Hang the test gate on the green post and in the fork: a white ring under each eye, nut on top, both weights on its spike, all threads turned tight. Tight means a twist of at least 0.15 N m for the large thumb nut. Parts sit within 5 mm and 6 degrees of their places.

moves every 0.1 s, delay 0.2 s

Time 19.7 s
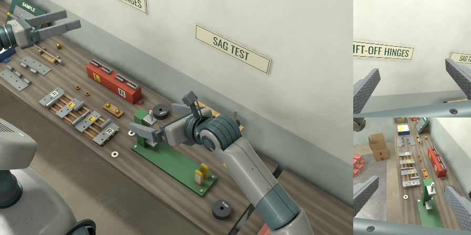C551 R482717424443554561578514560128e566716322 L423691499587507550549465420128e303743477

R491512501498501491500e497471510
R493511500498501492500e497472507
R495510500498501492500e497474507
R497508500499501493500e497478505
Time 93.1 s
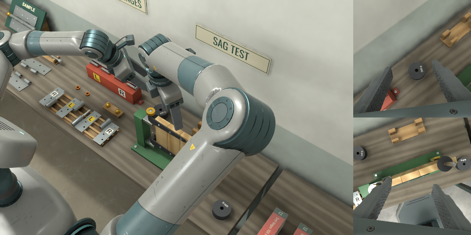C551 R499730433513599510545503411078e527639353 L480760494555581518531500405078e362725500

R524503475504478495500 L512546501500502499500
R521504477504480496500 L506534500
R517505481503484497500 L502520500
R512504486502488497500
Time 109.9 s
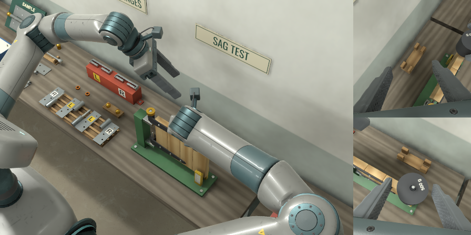C551 R517738424516584552596500471078e557670322 L500725461557582502504500400077e393703497

R497470490
R499460486e494486480
R506454479e494489469
R516455473e497497460
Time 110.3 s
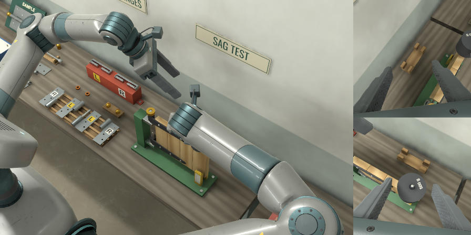C551 R517731422516584552596499471078e555667319 L500725461557582502504500400077e393703497

R525464470e501508455
R530474470e503515457
R528484475e503516465
R522489482
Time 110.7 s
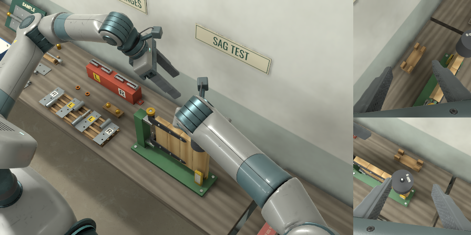C551 R522719414516584552596500471078e554667309 L500725461557582502504500400077e393703496

R512493489
R505496495
hold
hold
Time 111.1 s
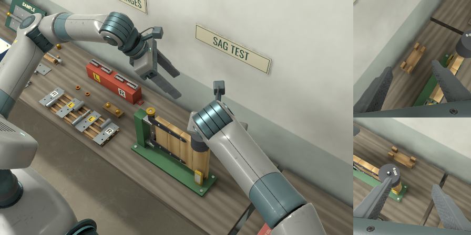C551 R529716408516584552596500471078e555671298 L500725461557582502504500400077e393703496

hold
hold
hold
hold
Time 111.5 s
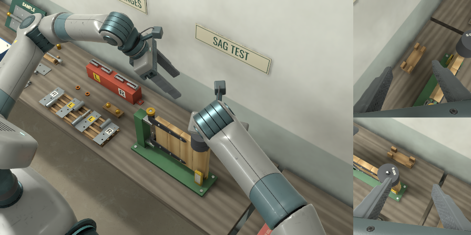C551 R529716408516584552596500471078e555671298 L500725461557582502504500400077e393703496

hold
hold
hold
hold
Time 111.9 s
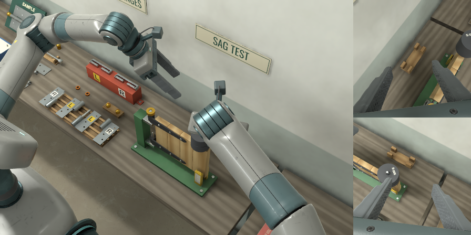C551 R529716408516584552596500471078e555671298 L500725461557582502504500400077e393703496

done
